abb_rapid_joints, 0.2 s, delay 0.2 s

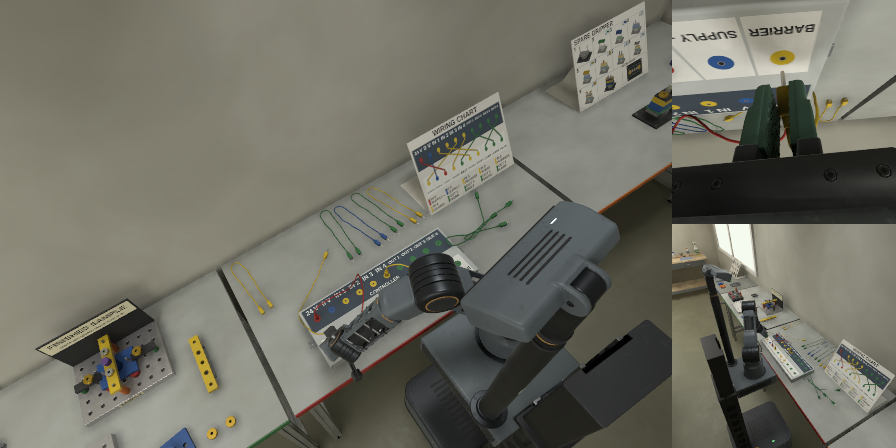R joints -66 37 111 -59 29 109, 321 406 95, 48 7 -87, -16 99 0, 12. Torso joints 581. Base. Camera -132 478 1287, 55 -20 -81, -50 -85 -13
MoveAbsJ [-66.5,36.8,110.7,-58.7,28.7,108.8], vmax, fine, tool0;
g_MoveTo 11.8;
Set_torso [581.4];
Set_base [0.0,0.0,0.0];

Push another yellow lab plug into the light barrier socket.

MoveAbsJ [-66.3,37.2,110.3,-58.9,28.8,109.0], vmax, fine, tool0;
g_MoveTo 0.0;
Set_base [-0.2,0.0,0.0];
